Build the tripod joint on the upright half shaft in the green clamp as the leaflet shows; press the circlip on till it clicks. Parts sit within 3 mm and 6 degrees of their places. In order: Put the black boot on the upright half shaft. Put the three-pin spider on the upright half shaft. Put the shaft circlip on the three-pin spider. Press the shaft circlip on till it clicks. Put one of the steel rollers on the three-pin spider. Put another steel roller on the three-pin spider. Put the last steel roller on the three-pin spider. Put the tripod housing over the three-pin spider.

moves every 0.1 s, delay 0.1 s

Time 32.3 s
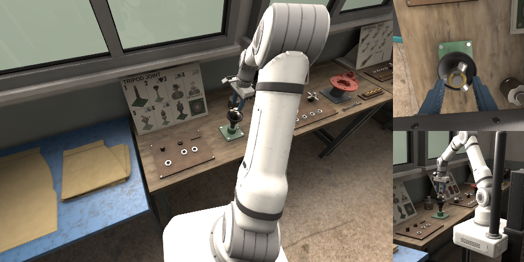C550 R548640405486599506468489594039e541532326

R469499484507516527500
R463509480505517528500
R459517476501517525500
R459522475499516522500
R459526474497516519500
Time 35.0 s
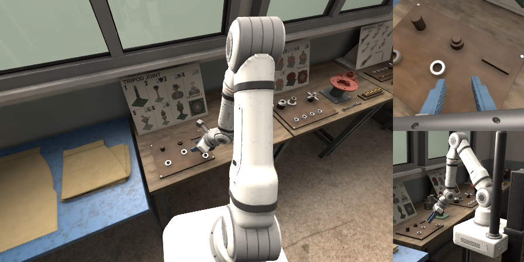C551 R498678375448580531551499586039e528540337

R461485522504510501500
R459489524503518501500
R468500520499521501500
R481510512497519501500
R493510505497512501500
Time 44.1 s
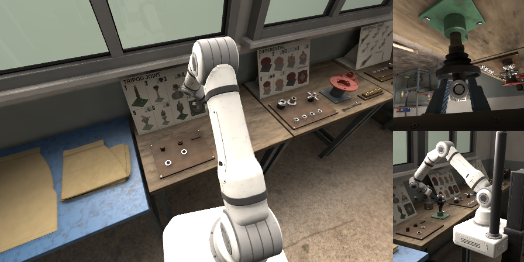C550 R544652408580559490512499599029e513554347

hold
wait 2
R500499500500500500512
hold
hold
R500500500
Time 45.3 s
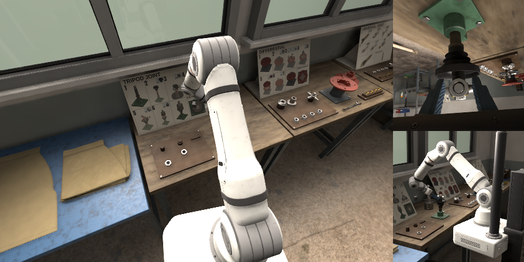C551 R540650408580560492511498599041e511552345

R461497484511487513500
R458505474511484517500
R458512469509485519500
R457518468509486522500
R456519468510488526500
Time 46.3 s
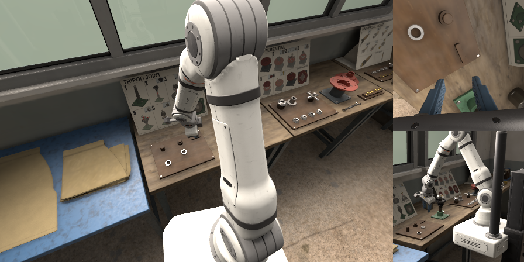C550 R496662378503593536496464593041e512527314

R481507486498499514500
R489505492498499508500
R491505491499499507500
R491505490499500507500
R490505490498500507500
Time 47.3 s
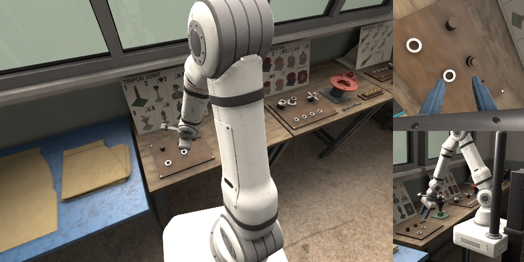C550 R481668366472592528505472596041e512528315

R462523465485502526500
R467525470484505526500
R478523480485506521500
R487519489488505515500
R495511496494503508500
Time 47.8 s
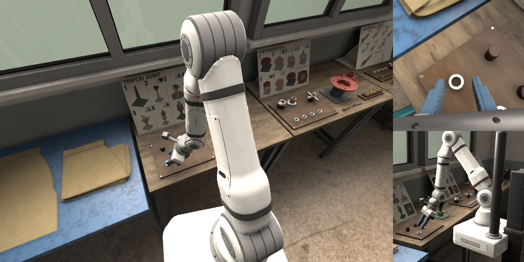C550 R469679355443581511518499598041e508539330

R499504499498501503500
hold
hold
R497506502
R493512503
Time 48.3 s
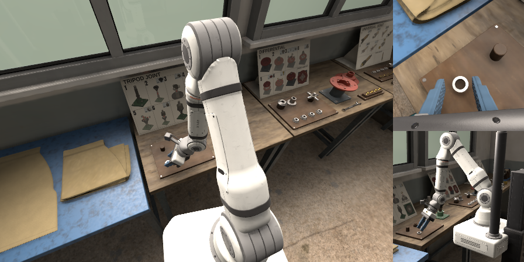C550 R468680355442581511519500598041e508541333

R493515503
R496513502
R499507500
hold
R500500500
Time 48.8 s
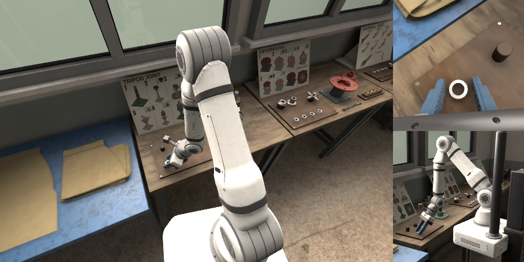C550 R466685356442581511519500598041e505545337

R500500500500501500460
hold
hold
hold
hold
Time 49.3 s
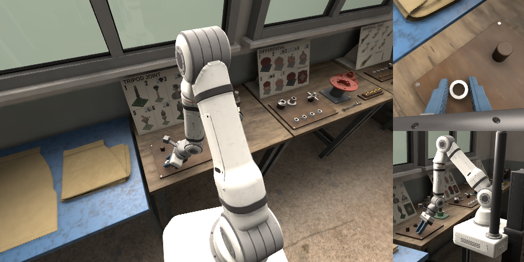C550 R466685356442581511519500598029e505545337

hold
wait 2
R502488501503495499500
R505476502505490497500
R513468507510482492500
R522468512514477488500
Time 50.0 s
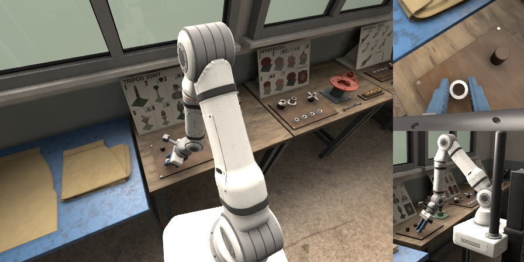C550 R468677357445583510506492600028e509538330

R531471520517475484500
R538475524518476482500
R543478528519477480500
R546481530519478479500
R544483528519479478500
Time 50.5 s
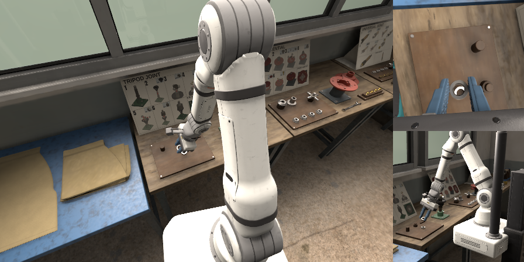C550 R488665369467593519459468586028e519528317

R541486525519478478500
R539487522518478478500
R539487520518477478500
R539486519518477479500
R540485518519477480500
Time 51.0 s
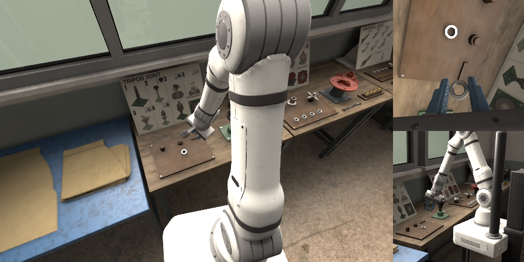C551 R506658379489592538423468555028e523524310

R543485517519477481500
R544484516519476483500
R548482513519476485500
R551480512519477487500
R553479509517481490500
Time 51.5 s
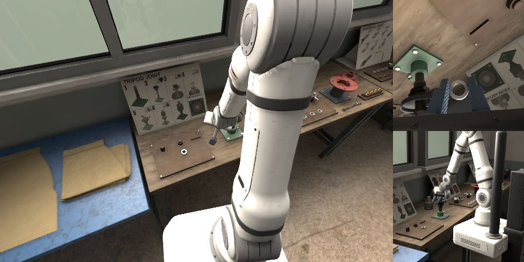C550 R528649387494577563402484510028e534522306

R553480507514485492500
R551484509513484493500
R548489512512480494500
R533500513509479497500
R516508512505480499500
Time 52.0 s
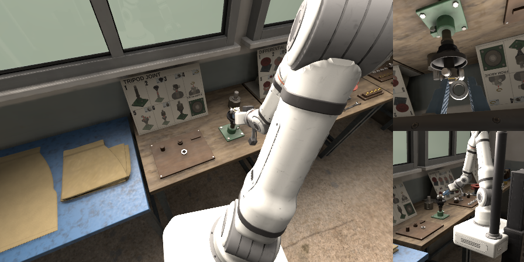C550 R554641393479562576403498475028e550524308

R503509507502487499500
hold
hold
hold
hold
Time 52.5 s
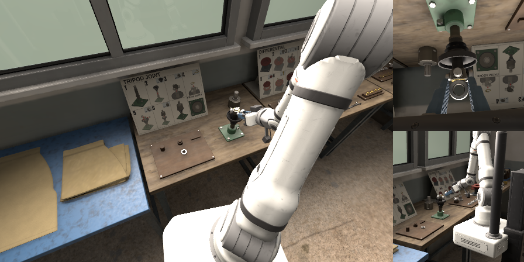C550 R556644395469560574408500461028e554527313

R500510501
R500519501
R500523504501501501500
R499518506
R499510504
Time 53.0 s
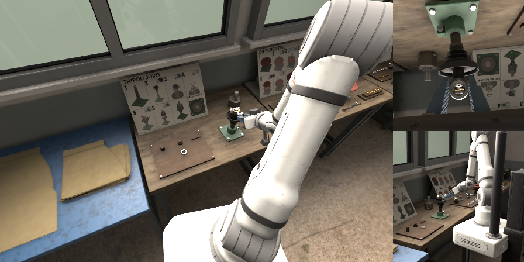C551 R556651396469559574408500462028e557532320

R499503502
hold
hold
hold
R500500501500500499500
R499499502
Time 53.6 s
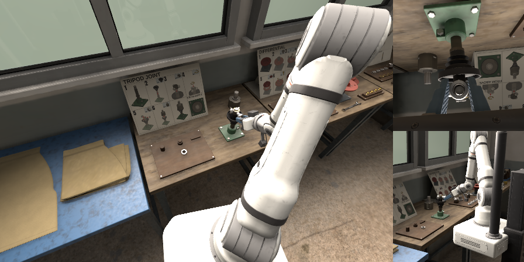C550 R556653397469559575408500462028e557532321

R498499504
R498499506
R498500507
R497500507
hold
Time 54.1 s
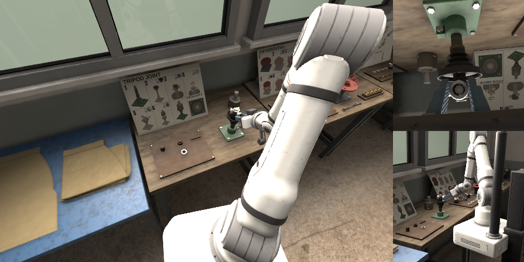C550 R555652400469559575408500462028e556533322

hold
hold
R500500500500500500513
hold
hold
hold
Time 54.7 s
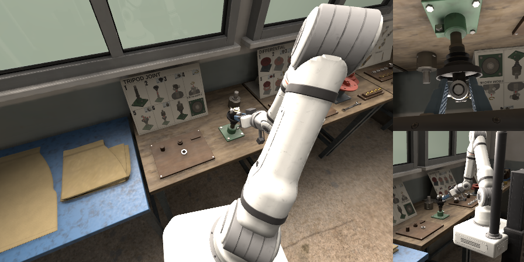C550 R554652400469559575408500462041e556533322

hold
hold
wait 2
R504492490499499498500
R504485480498498495500
R490489472494492487500
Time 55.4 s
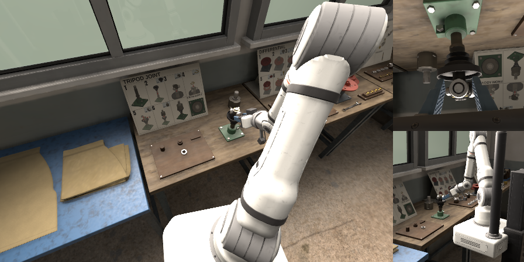C550 R555649395471562573408504460041e555530318

R471501472489485479500
R458511476487480475500
R456515479488479475500
R459516482489478475500
R463516484490477474500
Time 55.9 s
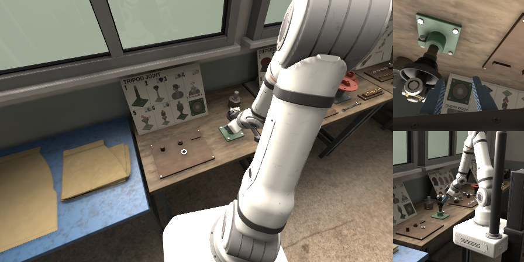C550 R537654385480584551431525432041e540524310

R466515486492477473500
R468514486494477473500
R470512487495477473500
R471512488496476473500
R472511489497476473500
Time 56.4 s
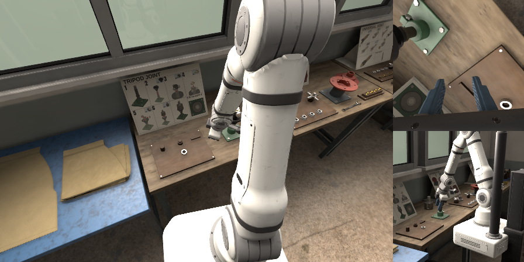C550 R520661378508592538487539409041e525524312

R472511490498476474500
R471510491499476474500
R469510491500476474500
R466511491502475474500
R464512490502475475500
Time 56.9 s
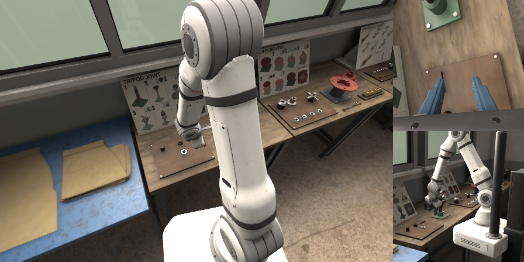C550 R505666374530584545537533413041e505530316

R465514491503475475500
R467515492505476474500
R470517494506476474500
R473519495506478474500
R482519497506482478500
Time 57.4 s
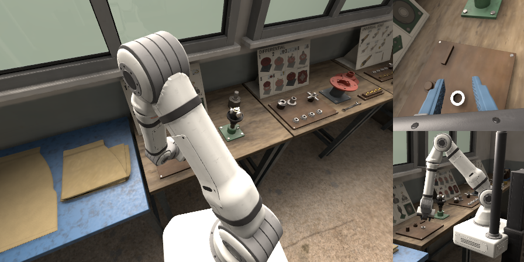C550 R488675370542561568582508443041e479545318

R490517499505487483500
R496510500503492490500
R499504500
hold
hold
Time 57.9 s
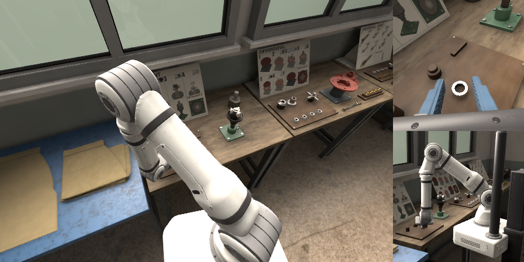C550 R486678370542553574587500451041e469555320

R503506503
R504512506499501501500
R504515506
R502513504
R502508501
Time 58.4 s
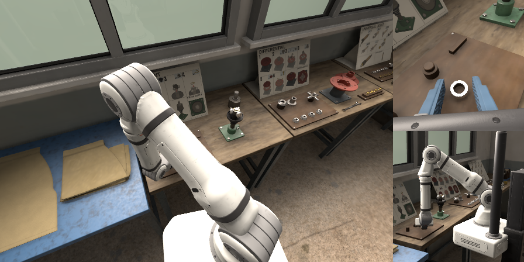C550 R488684372542554573587500450041e468559323

hold
hold
R500499499500500500460
hold
R500500500
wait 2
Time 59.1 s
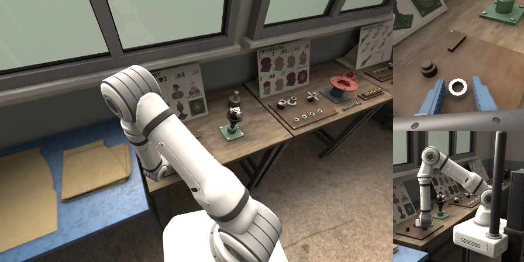C550 R488684372542554573587500450041e468560324

hold
hold
hold
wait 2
R500486500501500499500
R501470501501500498500
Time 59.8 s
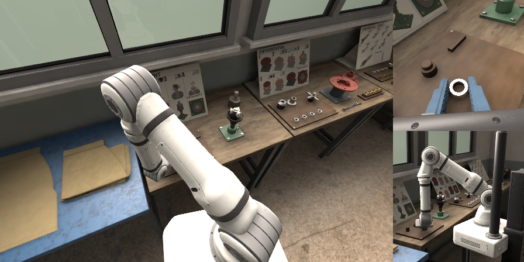C550 R488684372542554573587500450029e469559323

R503454502502502496500
R507446503502504493500
R512443506501508490500
R518443508498512488500
R524447511492517487500
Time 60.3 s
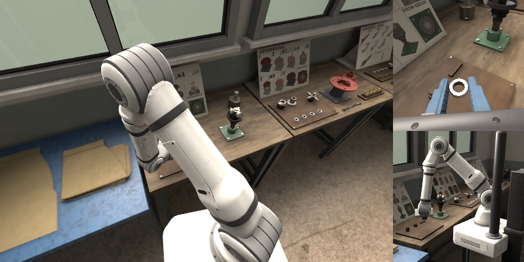C550 R492657374556547569581489442029e481541314

R529452513487522488500
R533460515482525491500
R535468515478525495500
R535476516475524501500
R535483516474523507500
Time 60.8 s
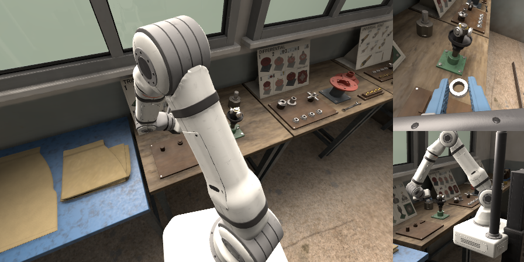C550 R509638381581554523550458424029e497535319

R535488518474521512500
R535492519475519516500
R535496521476517520500
R536499523479515524500
R538501526482512527500
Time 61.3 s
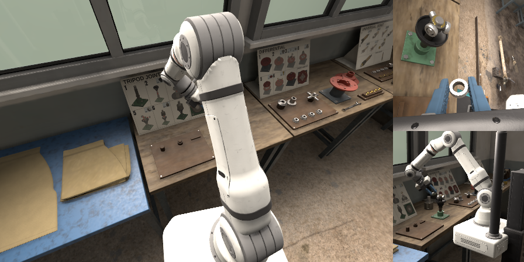C550 R525634390563573474541440431029e514539333

R539502528485509530500
R539502530489506532500
R540502532494505533500
R541502533499503530500
R542504533503502527500
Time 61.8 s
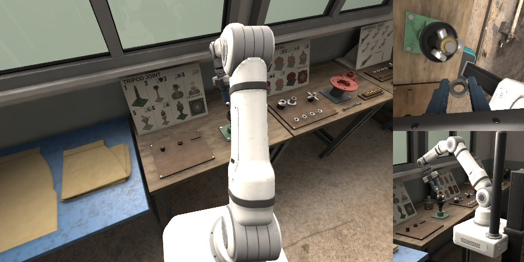C551 R545635405513587452562455436029e536551347

R538509531505499528500
R533513527506496530500
R521516515504495527500
R507515503502495521500
R498510498500496512500
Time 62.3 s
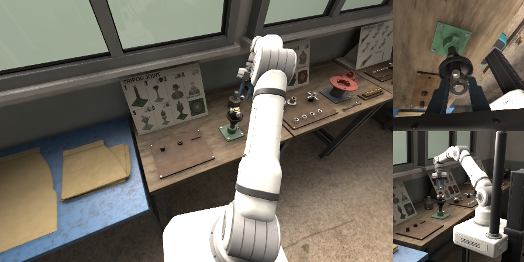C551 R560640417473587458578494437029e554565355

hold
hold
hold
R500499499
hold
hold
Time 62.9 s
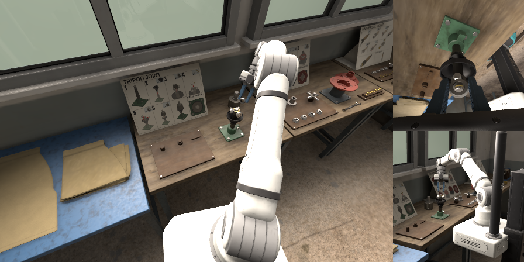C550 R560642416468585457579499439029e555567355

R499510500500499500500
R497520499500498500500
R495524497
R494519495500498500500
R496511495
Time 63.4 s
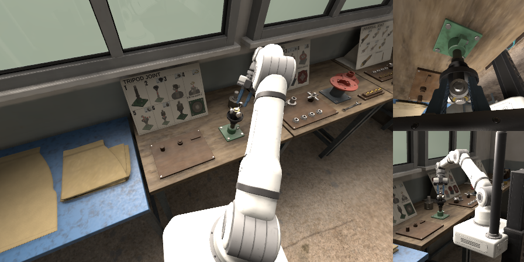C551 R558650415469584456581499441029e554568357

hold
hold
hold
R499499499
R498499498500500501500
R497499496
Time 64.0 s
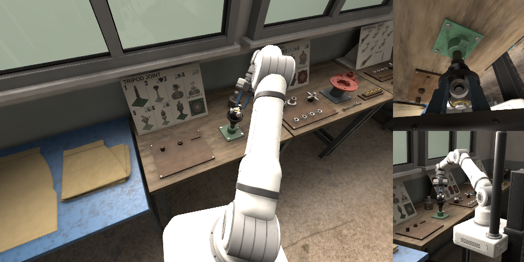C550 R557651414469584456581500442029e554568356

R497499494
R496499493
R496499494
R497499496
hold
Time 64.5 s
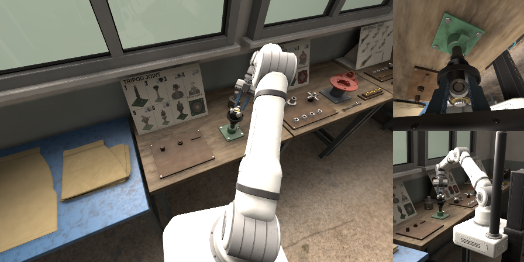C550 R556651412469584456581500442029e553565355

hold
hold
R500500500499501500512
hold
R500500500500500500500
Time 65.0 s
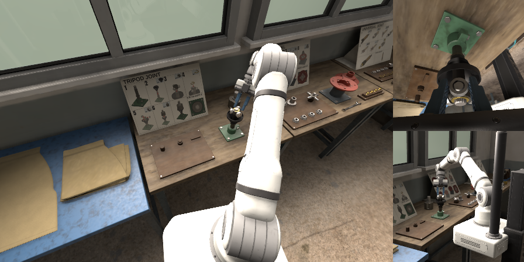C550 R555651412468584456581500441040e553565355

hold
hold
hold
R504490505500500499500
R508482510501501496506
R510482515505502486500
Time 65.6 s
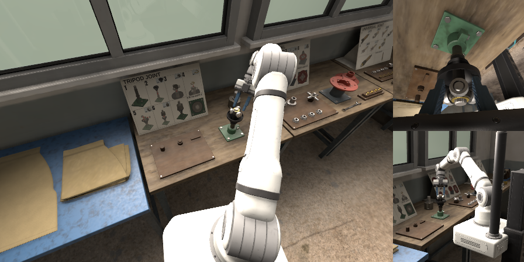C551 R557647414470585457581498441041e553565355

R509489518509502477500
R506494522512502471500
R506499527515502470500
R506503533517502471500
R505505537520501472500
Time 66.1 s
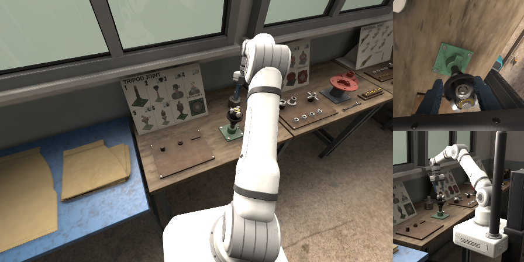C550 R561645424506596473573478436047e543558353

R504506540522499474500
R503506540524497475500
R502508542526495479500
R500510544528493483500
R498514544529489488500
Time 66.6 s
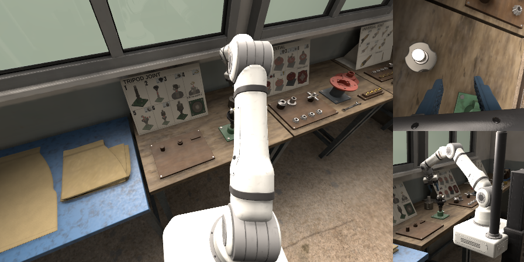C550 R563648445546588512565476428047e533558353

R496519540529486494500
R494522529523486500500
R495523518515488504500
R497516508508493503500
hold
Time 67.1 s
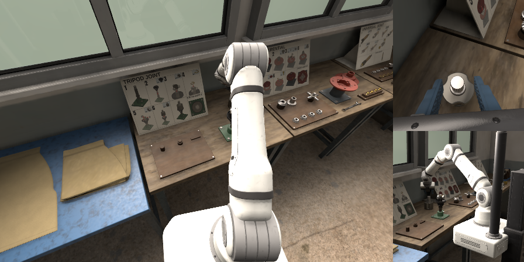C551 R561658460543573553578499437047e533560354

R499501500
hold
R500500500
R502504501
R505511503
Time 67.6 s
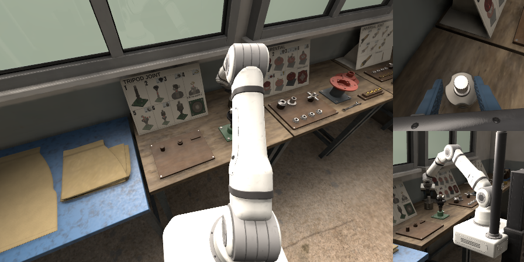C550 R561659461543573553578500437047e534560355

R508519506
R508522506500499500500
R506520505
R503516503
R501512502
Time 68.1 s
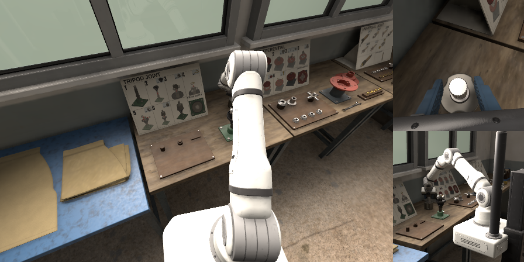C550 R564668463543573554578500438047e535567359

hold
R500501500
hold
R500500500500500500460
R500500500500500500460
R500500500500500500460
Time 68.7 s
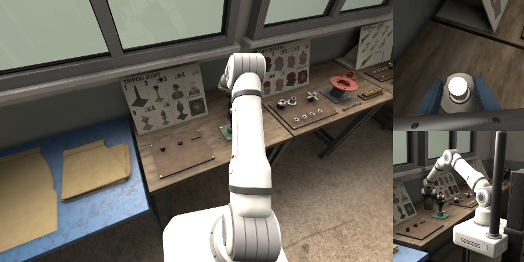C550 R564670463543573554578500438043e536569359

R500499499500500500461
hold
hold
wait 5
R500487500
R500472500502500500500
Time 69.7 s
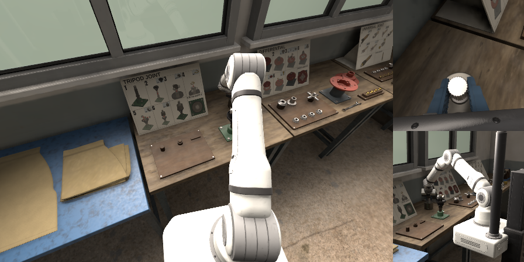C551 R564670463543573554578500438026e536568359

R500452499505500500500
R498437495507501500500
R497435492506501500500
R495438489506500500500
R495442484506500499500
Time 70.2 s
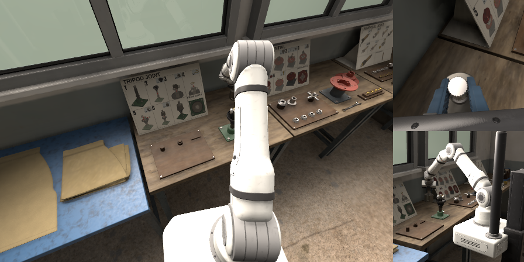C551 R564647461543569558578504437026e535552348

R493443478506500499500
R491447471505500500500
R489452465
R488461458502500500500
R486468453501499500500
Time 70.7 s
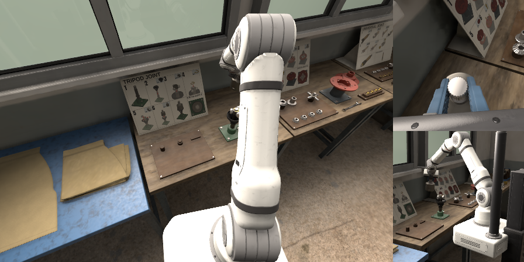C551 R559621445543565563578508438026e533534329

R484478448500498500500
R484484446499498500500
R484491445498498500500
R483493445498498500500
R483496445497497499500
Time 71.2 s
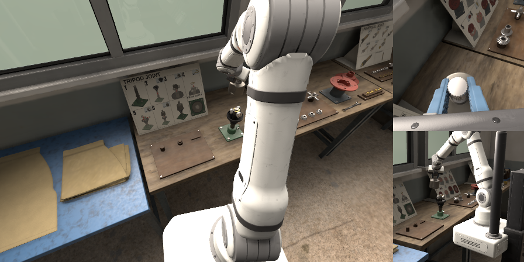C551 R551615419540567562580507441026e530522306

R483498444497496499500
R483503445497496500500
R485508448496496500500
R488515460495497499500
R493518475495498499500
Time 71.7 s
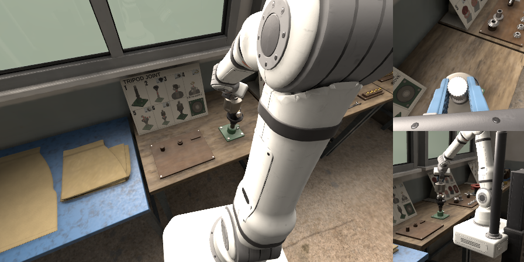C550 R543617395537571560584503446026e530517288

R496513489497499499500
hold
hold
R500497498
hold
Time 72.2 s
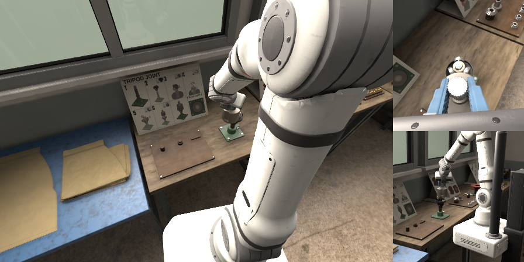C551 R542623391536573558585500447026e530517289

hold
hold
hold
R507497510
R514497522
R520498533
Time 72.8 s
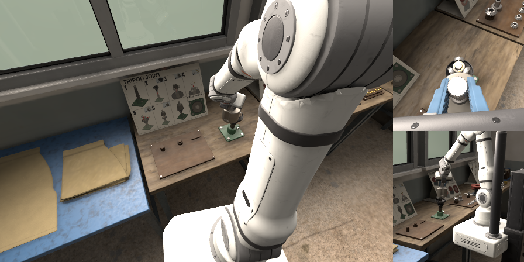C550 R544622394537573558585500447026e530518293

R521498535500501500500
R518499529
R513502522
R507508511
R502511503
